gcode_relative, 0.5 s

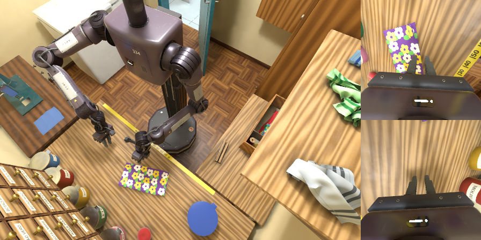R 492 -76 902, 37 15 -92, 92 8 38, 21. L 461 158 902, 38 -4 -93, -92 -8 -37, 20. Base. Camera 481 486 1879, -33 -25 -91, -54 84 -4

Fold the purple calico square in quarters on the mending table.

T1 G91 G1 X0.5 Y-9.6 Z3.3 A1.0 B1.2 C0.7 S20.5
T2 G91 G1 X6.6 Y12.2 Z2.2 A-2.5 B1.0 C7.0 S23.3
